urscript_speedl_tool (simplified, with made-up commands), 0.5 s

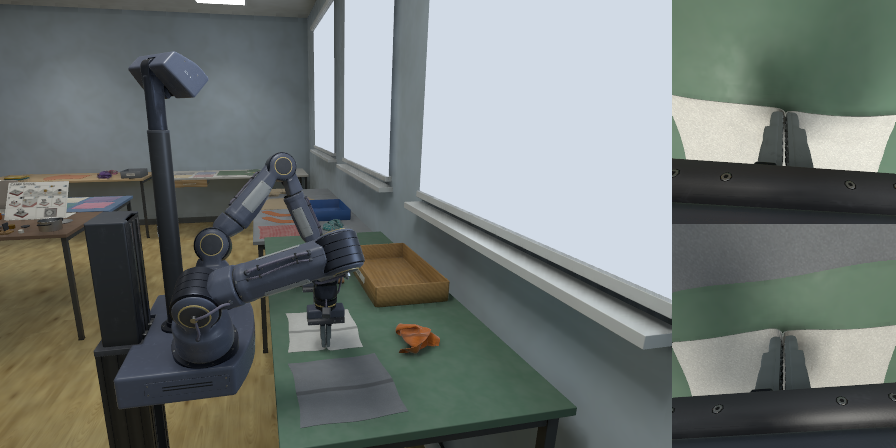R -32 666 1125, 0 100 0, -99 0 -14, 2. L -66 666 1360, -1 100 0, 99 1 14, 2. Base. Camera 688, 0 25 97, 100 0 0

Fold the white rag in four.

right: speedl(in_tool([0.002, 0.024, -0.097, 0.00, 0.01, -0.02]), a=5)
right: rq_move(255)
left: speedl(in_tool([-0.002, -0.032, -0.099, 0.00, 0.00, -0.04]), a=5)
left: rq_move(255)
set_base([0.000, 0.000, 0.000])
